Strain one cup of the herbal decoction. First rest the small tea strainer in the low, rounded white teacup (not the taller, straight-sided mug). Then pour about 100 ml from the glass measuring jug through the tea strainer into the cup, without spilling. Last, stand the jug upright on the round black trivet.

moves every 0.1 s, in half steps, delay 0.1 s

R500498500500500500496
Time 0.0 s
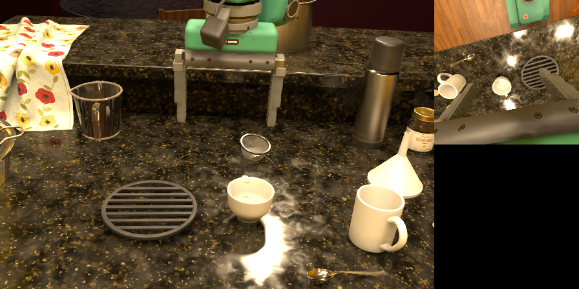C529 R505568392500600500400500502110e469476350

R503502507501498498500
R509510520503494499487
R519522542507488497500
R529534564510482495489
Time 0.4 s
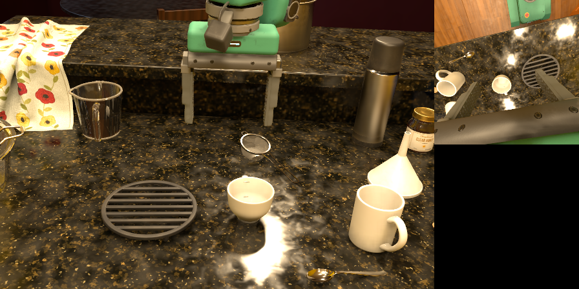C529 R506569396501600501400501499097e470476352

R534542579513478494500
R539548586515478495490
R540548589516476493500
R540546589517476491489
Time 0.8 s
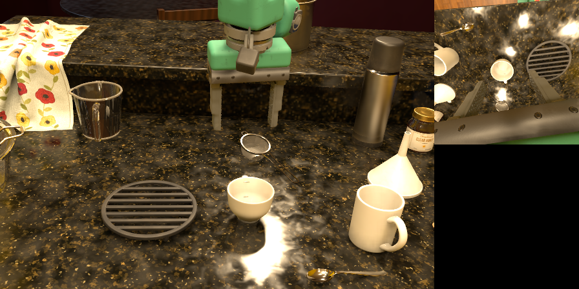C529 R515580415504599511402506481076e480486364

R542548590517476491500
R540548589516476493490
R539546591516476493500
R540544592519476492490
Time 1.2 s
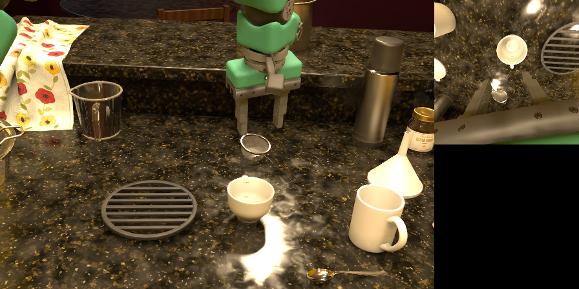C529 R523590434505597522407513465055e489498375

R540548589517476491500
R543546588517476491491
R536552587516476493500
R537554585516478493497
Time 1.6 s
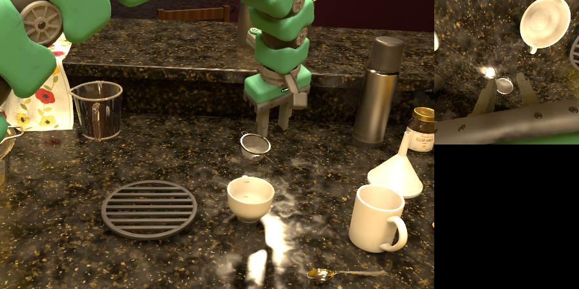C529 R531601453504594532415521451036e496513386

R528564573513484494500
R518576560508490495500
R512566542
R506550525504500498500
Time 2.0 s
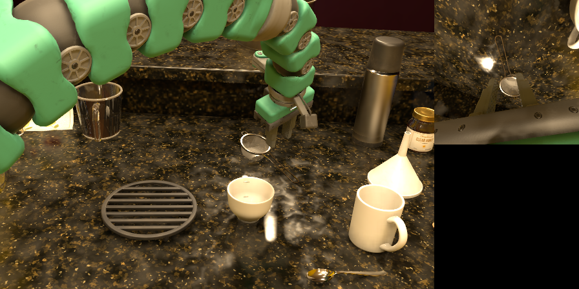C529 R535615465503593537421525445033e498527395

R503524511
hold
hold
hold
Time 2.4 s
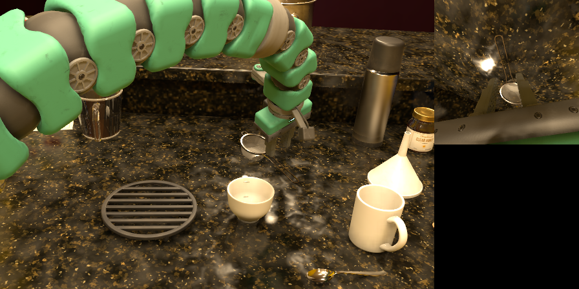C529 R536620468504592539421527445033e499533399

hold
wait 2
R499496497
hold
hold
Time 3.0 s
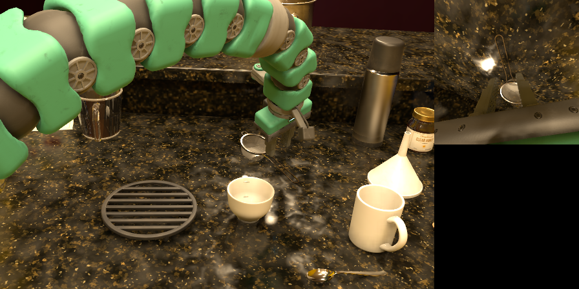C529 R536619468505592539421527446033e499533398

hold
R499506502
R499516506500498500497
R499526513
R500530516
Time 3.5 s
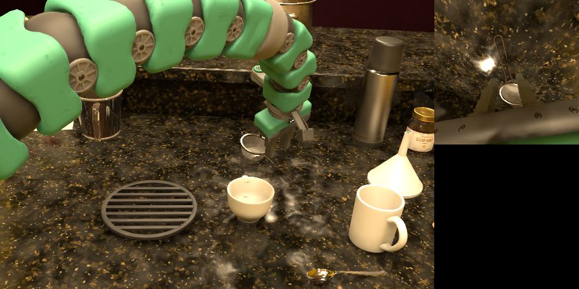C529 R536622468504592539421527445033e499534399

R501530514
R499530513
R498528511
R498524508
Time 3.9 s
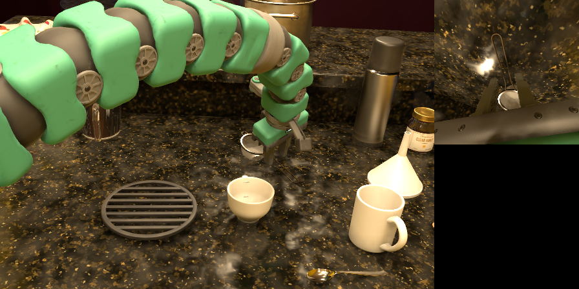C529 R535629472504592539421527445030e499543404

R500510504
R500500500
hold
R499496497500500500470
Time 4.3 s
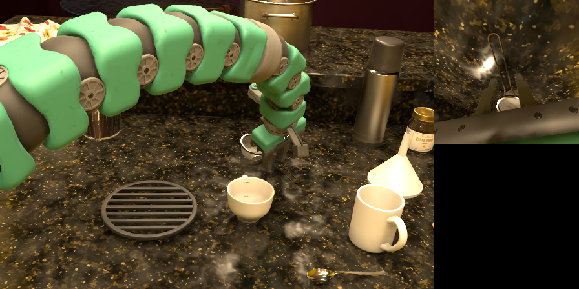C529 R535632473504592539421527445030e499544405

hold
hold
hold
hold
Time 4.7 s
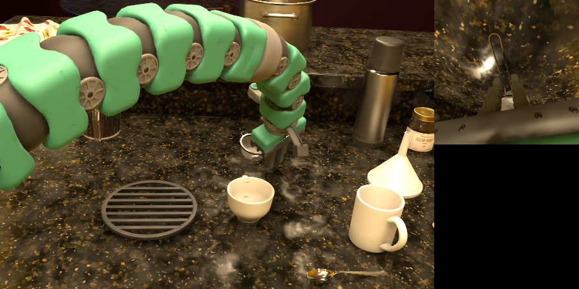C529 R535632473504592539421527445017e498544405

hold
R499484497
R500466493
R499438483
R496422467498502499500
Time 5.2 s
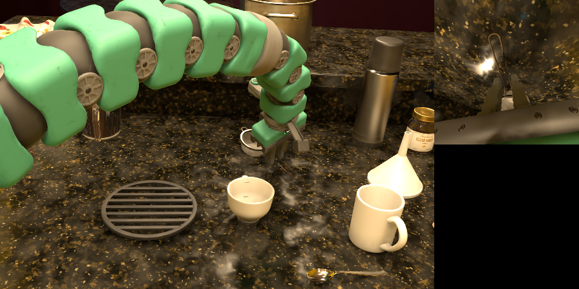C529 R535627472504592539421527445017e498542404

R492424444493506496500
R489436421490508494500
R486454403487508495500
R486462396485510493500
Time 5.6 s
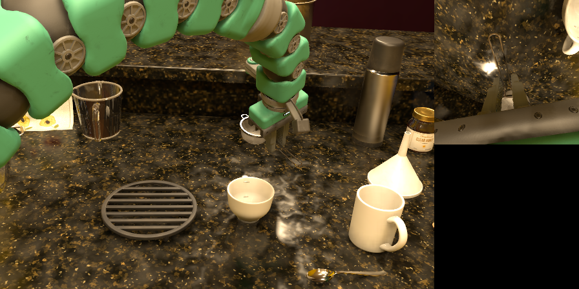C529 R533614459509593534420528447017e496525394

R486464396485510493500
R486466396485512493500
R488468395485512493500
R486474396486510492500e462448458
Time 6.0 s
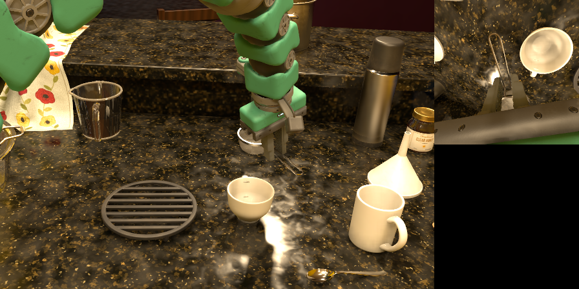C529 R530607437517595525417528451017e492510381

R486496398487508495500
R487512408
R490522436496502500500
R492518458
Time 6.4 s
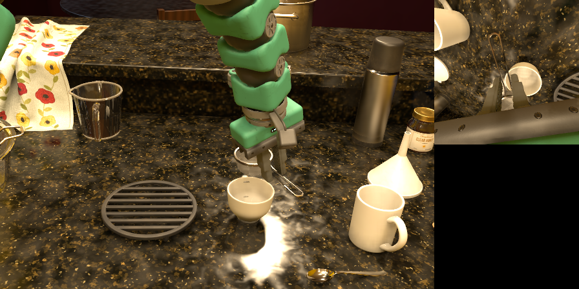C529 R527607416522596518416528453017e486501370

R499510483
hold
hold
hold
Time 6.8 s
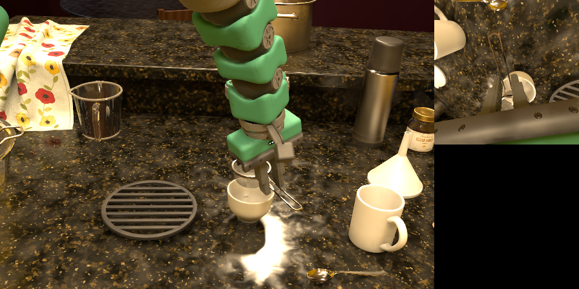C529 R527609414522596517416527453017e486502369

R500508500
R500520500
R500532500
R498536499
R500534500
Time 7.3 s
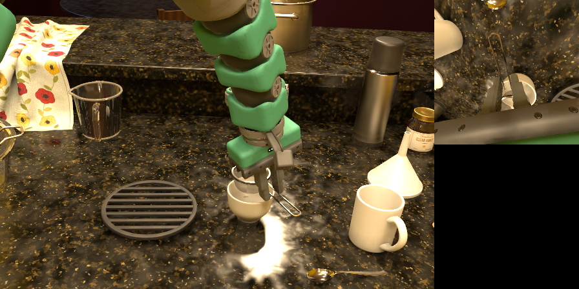C529 R527614414522596517416527453017e488506372

R500526500
R501520498
R499514497
R499508497
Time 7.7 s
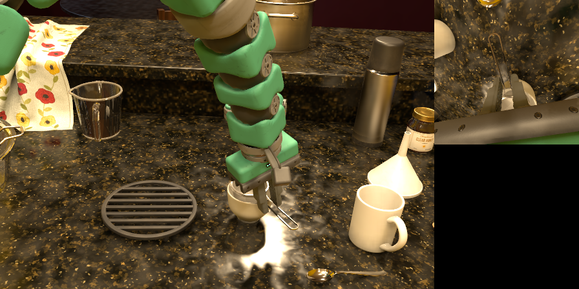C529 R527620415522596517416527453017e489509374

R498500499500500500517
hold
R500498500
hold
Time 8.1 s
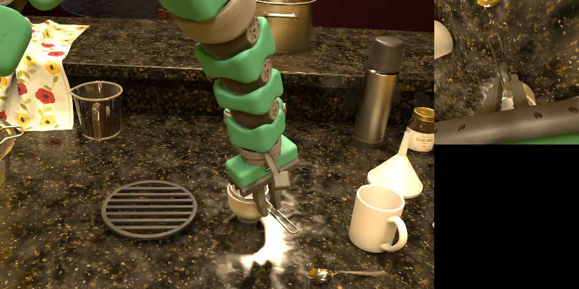C529 R527621415522596517416527453033e489509374

hold
hold
R499482497
R498464499498502499500
R490438505500502500500
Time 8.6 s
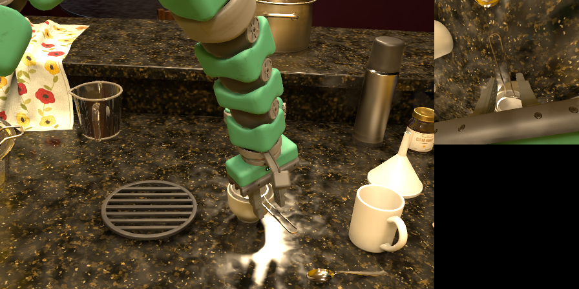C529 R527620415522596517416527453034e489509373

R478422517501502503500
R453432535504504505500
R429458553507506509500
R414478565507508511500
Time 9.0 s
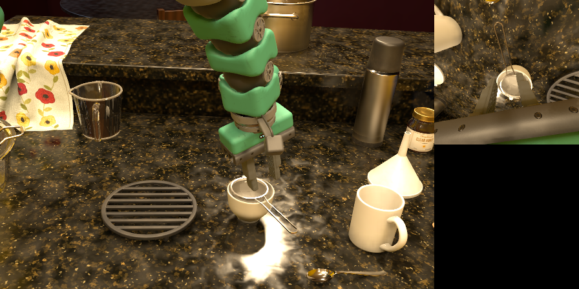C529 R520606420520596518414527456034e480499373

R413484564509510512503
R412486566509510512500
R412486566509508512500
R412486566509508512500
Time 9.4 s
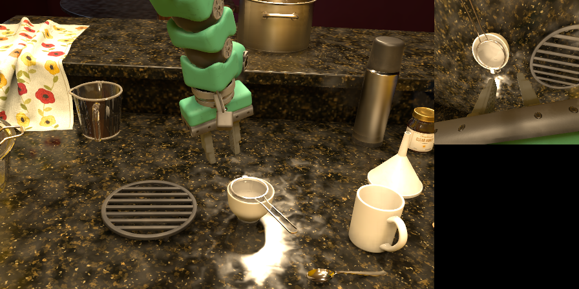C529 R501602434514596522409522463037e470498379

R412484566509508512500
R412486566509508512500
R412486566509508512500
R412486566510508511500
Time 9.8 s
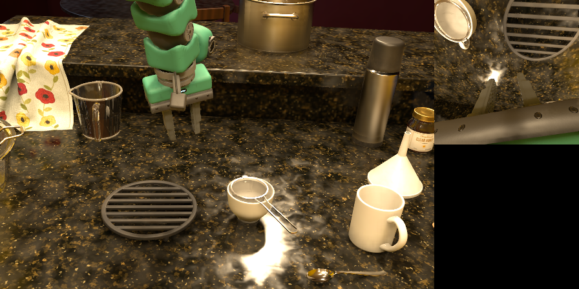C529 R485600446508596527406517469037e462497384

R410486568510508511500
R412484569510508511500
R414482570509510512503
R413482567509510512500
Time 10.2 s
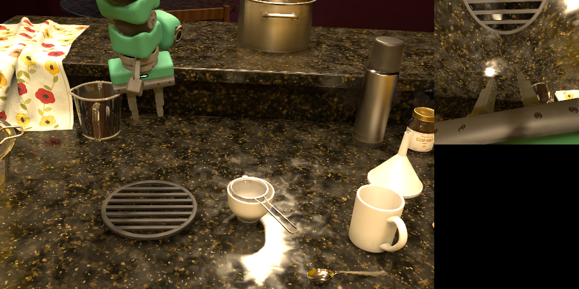C529 R466598460503595532404511476037e451498391

R412484566510508511500
R412484566510508511500
R416490566510508511500
R429516560508508510500
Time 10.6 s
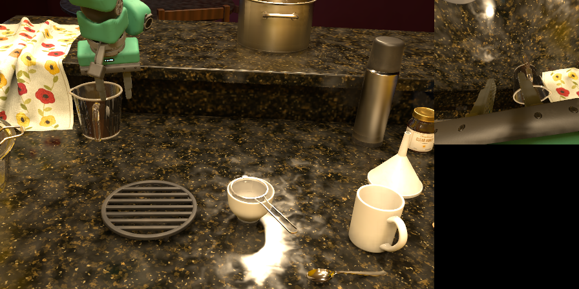C529 R445594476498592538401504483040e438501400

R445538553507506509500
R471542536
R490536520503500502500
R499518506
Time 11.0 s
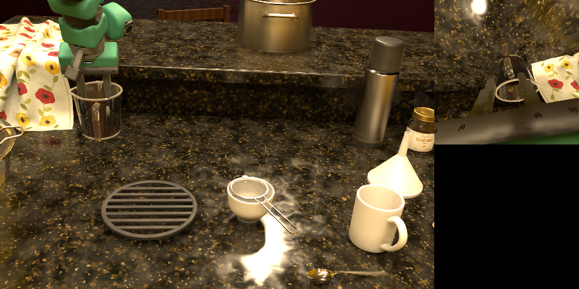C529 R435601485495591540401500487040e434508407

hold
hold
hold
R496508502500498500500
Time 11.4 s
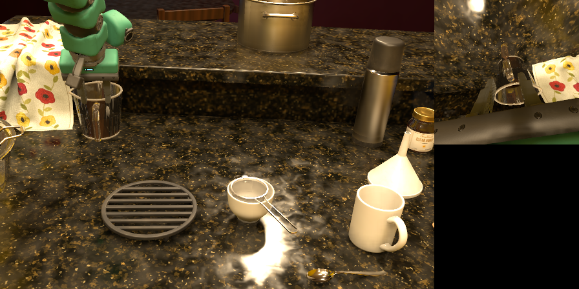C529 R435603486494591541401500487040e435510408

R493520508500496500500
R491532511
R493536512502498501500
R493538515502498501500
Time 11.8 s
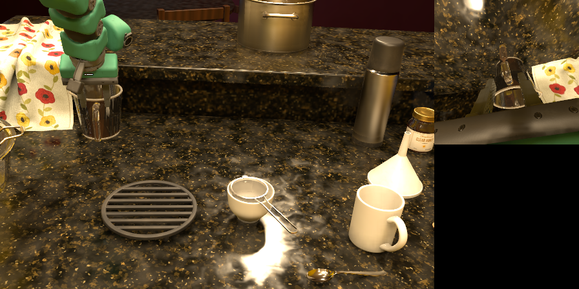C529 R434607488494591541401500485040e435513410

R497538517
R497536517
R498534515501500498500
R498530515
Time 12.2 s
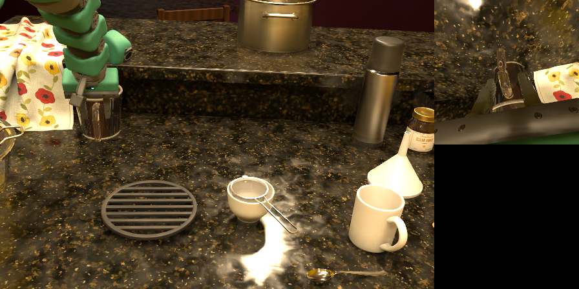C529 R433617492493591542401500484040e435521416

R497522512
R499510506
hold
hold
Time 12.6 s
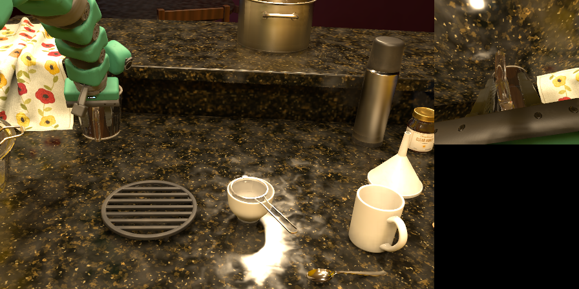C529 R432622494493591542401500484040e434525418

R500494500500500500460
hold
R501496498
hold
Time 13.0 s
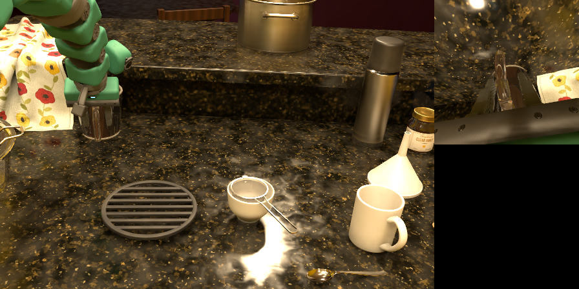C529 R432622494493591541401500484015e434525418

hold
hold
hold
hold
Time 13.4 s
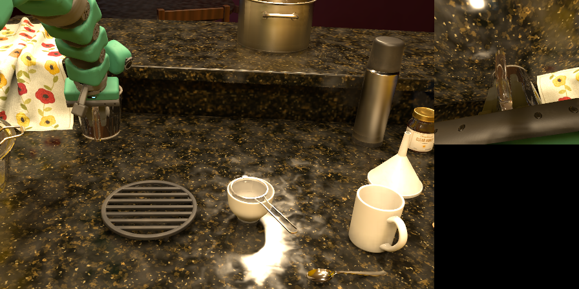C529 R432622494493591541401500484015e434525418

R499494497
R499490497
R500482496
R502474492
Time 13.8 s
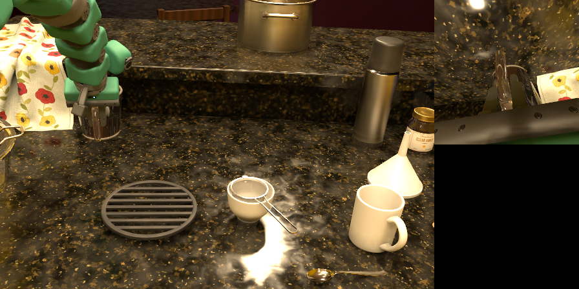C529 R432622494494591541401500484015e434524418

R504466489
R507462485
R508464484
R507466485
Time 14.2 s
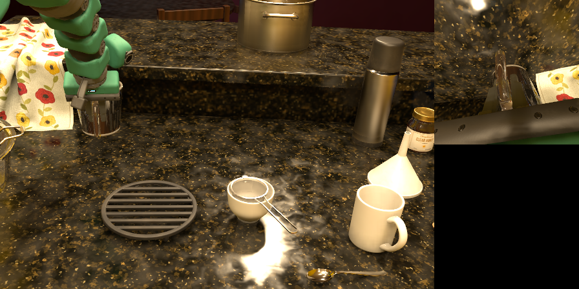C529 R433617492494591540401500484015e434521416

R504474489
R502482492
hold
R499490497506500501500
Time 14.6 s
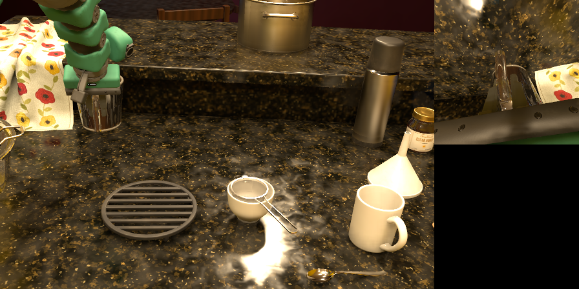C529 R434613490494591540401500484015e435517413

hold
R499490497506500501500
hold
hold
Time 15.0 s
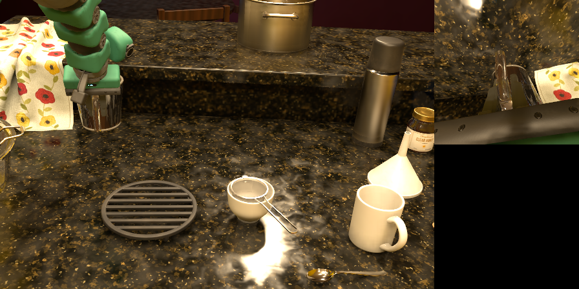C529 R434613490493591541401500484015e435517413

hold
hold
R501490498
R501488498
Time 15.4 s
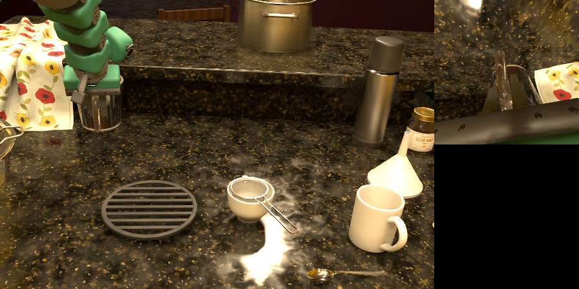C529 R434613490493591541401500484015e435517413

hold
hold
hold
hold
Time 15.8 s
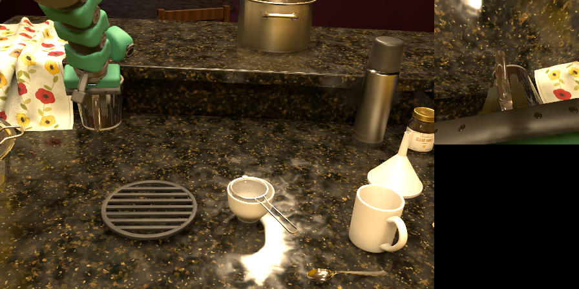C529 R434613490493591541401500484015e436517413

R501490494504502500500
R504488489504504500500
R508484484504506500500
R514480476504512500500
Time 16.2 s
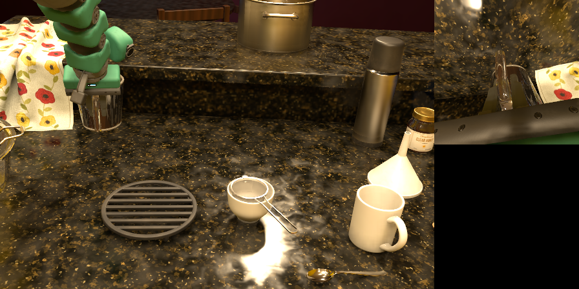C529 R435613489494591542401500485015e435516412

R521476466503516502500
R528472454503520502500
R531472444503526502500
R536470436503530499500
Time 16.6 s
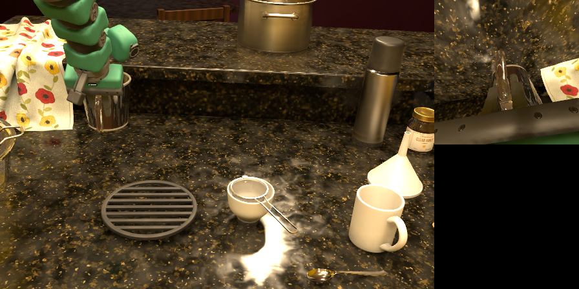C529 R439610482498590543400500497015e435511407

R541470431502532501500
R543476425501534503500
R544478426502534501500
R544486424500534500500
